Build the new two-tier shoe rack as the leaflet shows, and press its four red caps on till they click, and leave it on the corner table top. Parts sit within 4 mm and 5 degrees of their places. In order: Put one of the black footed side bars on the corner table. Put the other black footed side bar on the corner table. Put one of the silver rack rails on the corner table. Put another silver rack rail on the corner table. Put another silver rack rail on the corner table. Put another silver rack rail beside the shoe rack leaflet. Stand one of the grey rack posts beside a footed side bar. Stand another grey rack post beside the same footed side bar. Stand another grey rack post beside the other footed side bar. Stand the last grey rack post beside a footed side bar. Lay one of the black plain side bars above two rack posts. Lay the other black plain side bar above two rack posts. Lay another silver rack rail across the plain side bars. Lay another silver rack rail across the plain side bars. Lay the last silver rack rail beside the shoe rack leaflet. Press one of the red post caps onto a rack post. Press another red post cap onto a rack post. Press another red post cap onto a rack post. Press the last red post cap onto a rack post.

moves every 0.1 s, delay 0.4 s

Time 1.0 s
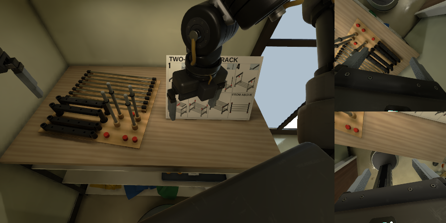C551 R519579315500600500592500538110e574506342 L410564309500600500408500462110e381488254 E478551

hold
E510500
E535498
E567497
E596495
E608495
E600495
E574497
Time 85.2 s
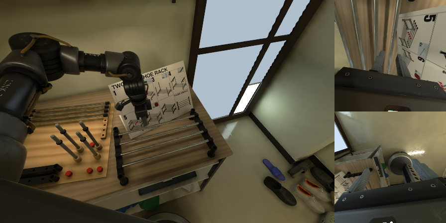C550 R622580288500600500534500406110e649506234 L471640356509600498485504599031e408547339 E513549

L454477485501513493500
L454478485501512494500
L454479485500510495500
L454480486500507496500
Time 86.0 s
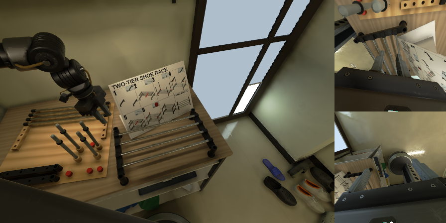C550 R622580288500600500534500406110e649506234 L434619343526596495520500598031e366541309 E513549

L490500498
hold
L500500501
hold
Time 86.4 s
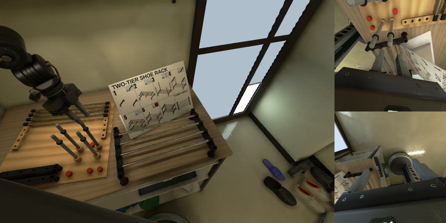C550 R622580288500600500534500406110e649506234 L419614338528596494523499597031e358542299 E513549

hold
L500511500
L500522500
L500528500
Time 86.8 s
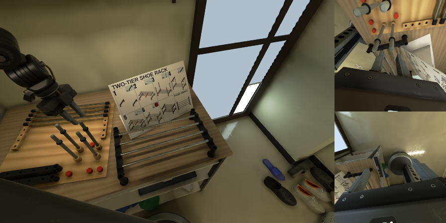C550 R621580288500600500534500406110e649506234 L416614338527596494522500597031e357543297 E513549

L501527501
L500522500
L500515499e501501501
L500506499
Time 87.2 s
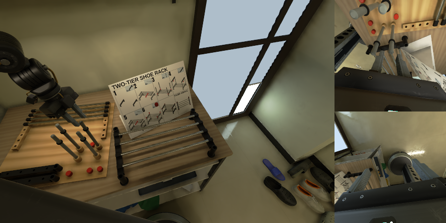C550 R622580288500600500534500406110e649506234 L416620338527596494522500597031e357545298 E513549

L500501500
hold
L500500500500500500468
L500500500
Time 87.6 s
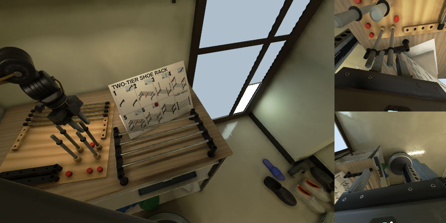C550 R622580288500600500534500406110e649506234 L416628338527596494522500597031e358546298 E513549

hold
hold
hold
hold
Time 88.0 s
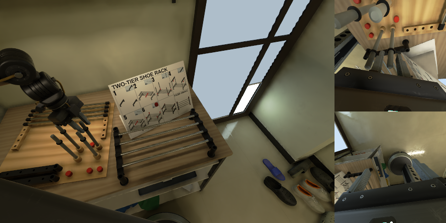C550 R622580288500600500534500406110e649506234 L416628338527596494522500597026e358546298 E513549

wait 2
L500494500
L500487500
L500479500
L502474500
L513470506
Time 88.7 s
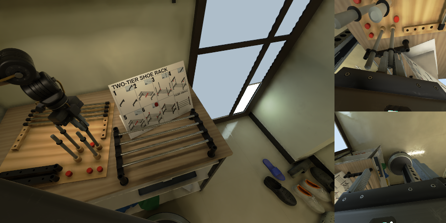C550 R622580288500600500534500406110e649506234 L416628338527596494522500597012e358546298 E513549

L526470511e515481520
L536470516e522473527
L540471518e527473529
L544475518
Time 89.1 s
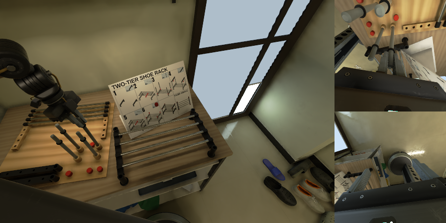C550 R622580288500600500534500406110e649506234 L417619338527596494522500598012e358543299 E513549

L546481518
L548488519500499500500
L549493519500498500500
L551496520501496499500
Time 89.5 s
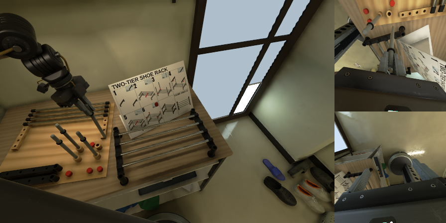C550 R621580288500600500534500406110e648506233 L432606345527596494523500597012e369532311 E513549

L550499520501495499500e541493526
L550500520500494500500e542493524
L549500520500494500500e544496523
L549500520501494500500e543499520
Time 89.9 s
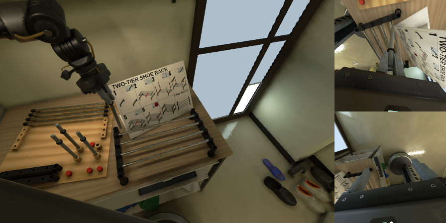C550 R622579288500600500534500406110e649506234 L452601353527596494520501598012e385528324 E513549

L550500520501494499500e546499518
L550501520500493499500
L550501521500493500500
L550501520501494500500
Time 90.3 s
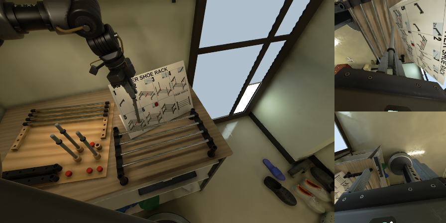C550 R621580288500600500534500406110e649506234 L473601362527596496512501599012e404526334 E513549

L550500520501494500500
L549500521501494500500
L549501521501493500500
L549500521501493500500
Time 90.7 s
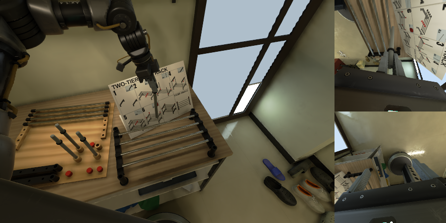C550 R622580288500600500534500406110e649506234 L495602370528596498503501600012e426527340 E513549

L549500521501494500500
L546502520501495500500
L544504519e572512480
L533504515501498500500e561512478
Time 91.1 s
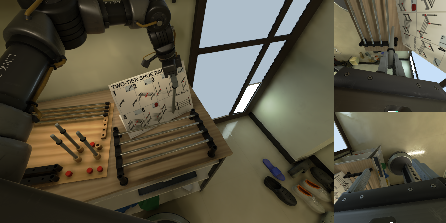C550 R622580288500600500534500406110e649506234 L516602379528596501494501600012e451528341 E513549

L523502511e546514481
L510501506e524511490
hold
hold
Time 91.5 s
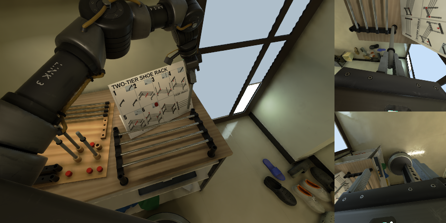C550 R621580288500600500534500406110e648506234 L533603386527596502488501599012e473531336 E513549

hold
hold
L501505501
L500510502
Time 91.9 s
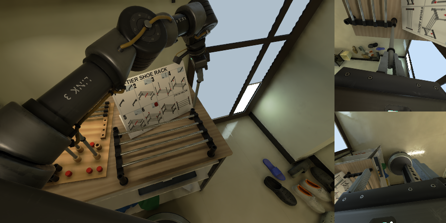C550 R621580288500600500534500406110e648506234 L539604388527596504487500599012e485535331 E513549

L500513501
L499513501500500499500
L499511500
L499509500
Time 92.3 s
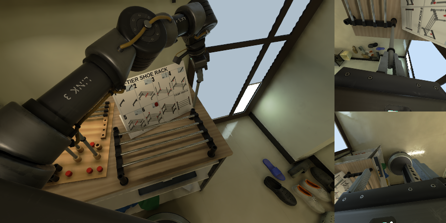C550 R621580288500600500534500406110e648506234 L539605389527596504487500599012e486537331 E513549

L500509500
L501510500
L501512499
L500514500
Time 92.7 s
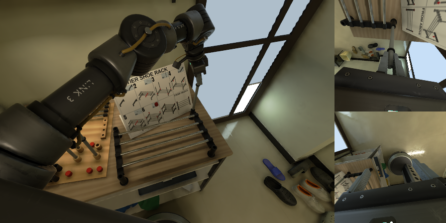C550 R622579288500600500534500406110e649506233 L539610389528596504487500599012e485540331 E513549

L499514500
L499512500
L500509500
L500507500
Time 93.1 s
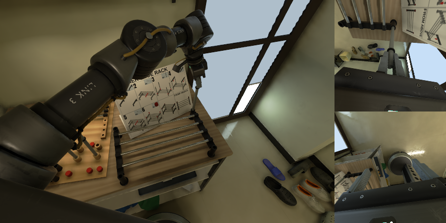C550 R621580288500600500534500406110e648506234 L539615389528596504487500599012e485543332 E513549

hold
hold
hold
L500500500500500500519
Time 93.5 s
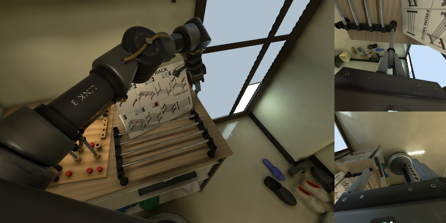C550 R622579288500600500534500406110e649506233 L539620389528596504487500599012e485545332 E513549

hold
hold
hold
hold
hold
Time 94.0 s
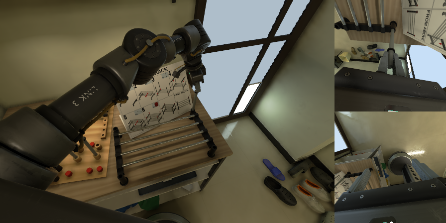C550 R622580288500600500534500406110e649506234 L539620389528596504487500599018e485546332 E513549

hold
hold
hold
L500492500
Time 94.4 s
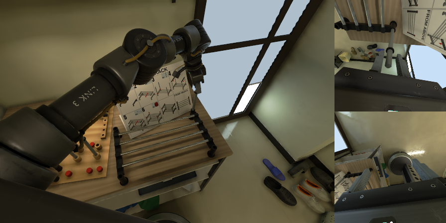C550 R621580288500600500534500406110e648506234 L539621389528596504487500599031e485546332 E513549

L500483500
L500471500
L496467498500501500500
L482476491500503501500
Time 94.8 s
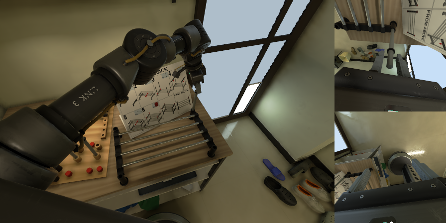C550 R621580288500600500534500406110e649506234 L539620389528596504487500599031e485546332 E513549

L466488483500506501500
L454494479500509501500e425481524
L447497476500511502500e424485517
L445499473500511502500
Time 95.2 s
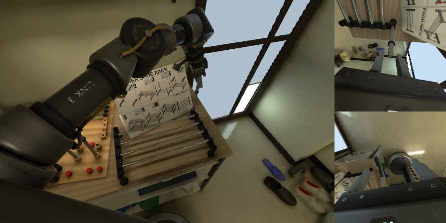C550 R621580288500600500534500406110e648506234 L539610389528596504488500599031e484539332 E513549

L447500472500510502500
L447502472500510502500
L448504472499510502500
L446505472499510502500
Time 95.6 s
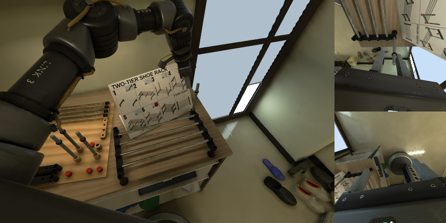C550 R622579288500600500534500406110e649506233 L520607379526597501501499600031e450531341 E513549

L446505472499510503500
L446504471500511503500e451497488
L447504470500511502500e451497485
L448503471499510502500
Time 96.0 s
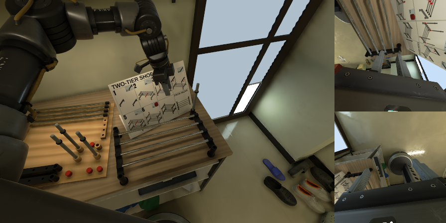C550 R621580288500600500534500406110e648506234 L497607368523597498515498599031e424530341 E513549

L447504471499510502500
L447504472500510503500e456498478
L447503472500510503500e458491474
L447503471499511502500e458493471
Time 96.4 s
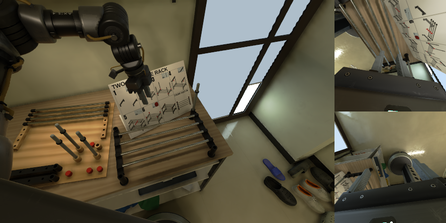C550 R622579288500600500534500406110e649506234 L475609356520598496530498595031e404530335 E513549

L447503471499510502500
L447504472499509502500e459504467
L448504473500507502500e461503464
L449505473e462509461
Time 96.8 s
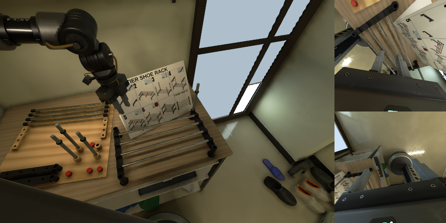C550 R622580288500600500534500406110e649506233 L454610345516599494544498590031e385528324 E513549

L452505474e463514459
L462506479e473516467
L475506487
L488505494
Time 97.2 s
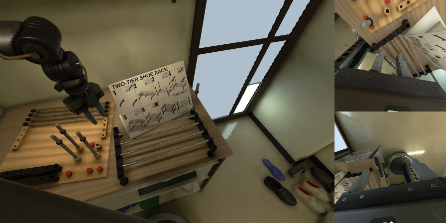C550 R622580288500600500534500406110e649506234 L434611335514599493553499585031e372529313 E513549

L496502498499501501500
L500500500
hold
hold
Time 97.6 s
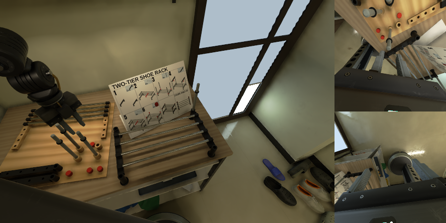C550 R622579288500600500534500406110e649506234 L418614326513599493554499584031e360535299 E513549

L500510500
L501521500
L501527500
L500528500
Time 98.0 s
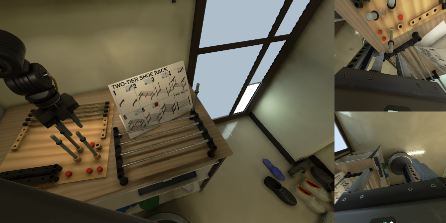C550 R621580288500600500534500406110e648506233 L417614325512599492555500584031e359536298 E513549

L499522500
L499514500
L500506500
hold
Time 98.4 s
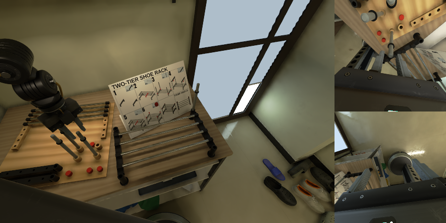C550 R622580288500600500534500406110e649506234 L417623325512599491555501584031e360540300 E513549

hold
L500500500500499500468
L500500500
hold
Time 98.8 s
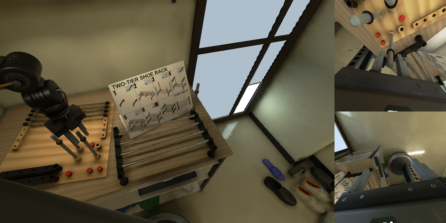C550 R622579288500600500534500406110e649506234 L417628326512599491555500584031e360541301 E513549

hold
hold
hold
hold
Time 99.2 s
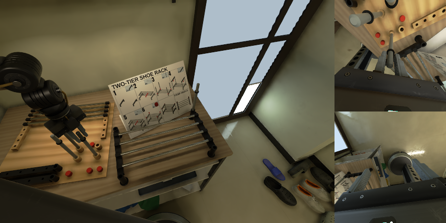C550 R622580288500600500534500406110e649506234 L417628325512599492554500584014e360541301 E513549

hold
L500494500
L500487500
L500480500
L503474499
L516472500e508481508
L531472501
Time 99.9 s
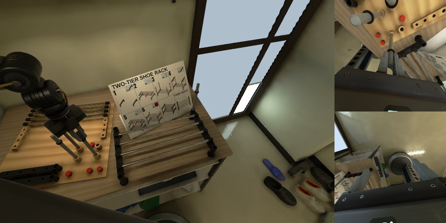C550 R622580288500600500534500406110e649506233 L417626325513599492554500584013e359540300 E513549

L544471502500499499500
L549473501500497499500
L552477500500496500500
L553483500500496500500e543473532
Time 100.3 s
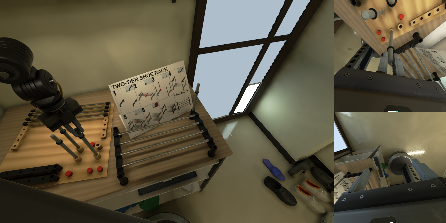C550 R622579288500600500534500406110e649506234 L420618326512599492554500584013e361536301 E513549

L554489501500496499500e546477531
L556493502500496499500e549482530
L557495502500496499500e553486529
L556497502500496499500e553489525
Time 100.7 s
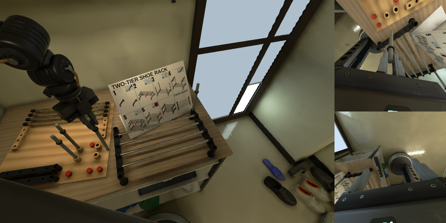C550 R621580288500600500534500406110e648506234 L442605326512599493550500587012e378522316 E513549

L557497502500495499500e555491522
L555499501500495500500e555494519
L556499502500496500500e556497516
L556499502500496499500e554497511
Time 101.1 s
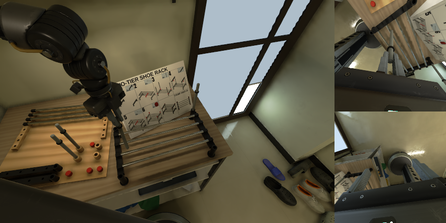C550 R622580288500600500534500406110e649506234 L465603326513599494545500589012e400515328 E513549

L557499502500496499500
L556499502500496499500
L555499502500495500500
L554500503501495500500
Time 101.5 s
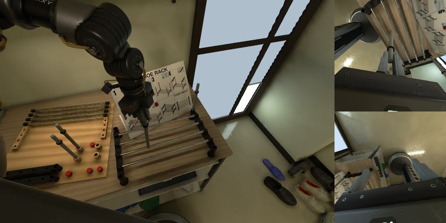C550 R622580288500600500534500406110e649506234 L489602327513599494539500592012e424513335 E513549

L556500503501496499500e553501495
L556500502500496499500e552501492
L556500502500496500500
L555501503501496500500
